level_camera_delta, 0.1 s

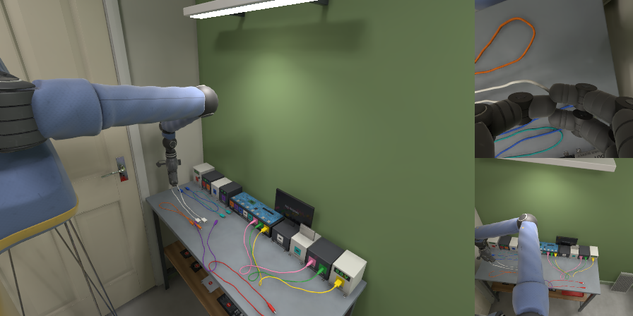R -365 722 1210, 0 100 0, -34 0 94, 0, tips 0 -9 159, 15 4 160, -15 5 160. Base. Camera 814, 1 41 91, 100 -1 0

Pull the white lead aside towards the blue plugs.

R490532508501525500500t500506496i500495497m500494497 B500500500
